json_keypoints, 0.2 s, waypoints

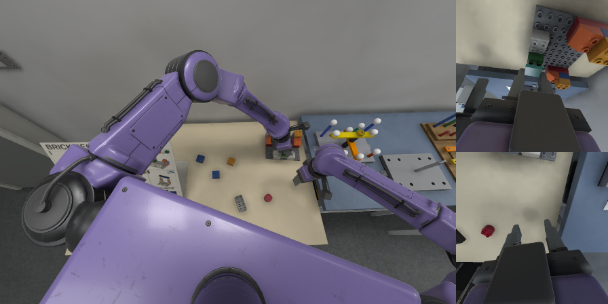R 400 -191 81, 0 0 -100, 56 -83 0, 50. L 515 -109 83, 14 -46 -88, 96 28 0, 31. Base. Head 20 64. Camera 108 21 758, 41 15 -90, 34 -94 0
{"right": {"points": [400.1, -190.8, 201.4, 380.6, -161.8, 81.4, 420.1, -219.9, 81.5]}, "left": {"points": [498.1, -53.6, 188.6, 539.0, -101.8, 83.5, 490.5, -116.1, 83.4]}, "base": [0.0, 0.0, 0.000], "head": [0.351, 1.122]}

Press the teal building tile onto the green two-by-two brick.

{"right": {"points": [400.0, -190.8, 201.4, 380.6, -161.7, 81.4, 420.1, -219.8, 81.5]}, "left": {"points": [500.8, -54.9, 183.5, 527.0, -107.4, 78.3, 507.8, -113.1, 78.3]}, "base": [0.4, 0.0, 0.001], "head": [0.349, 1.121]}
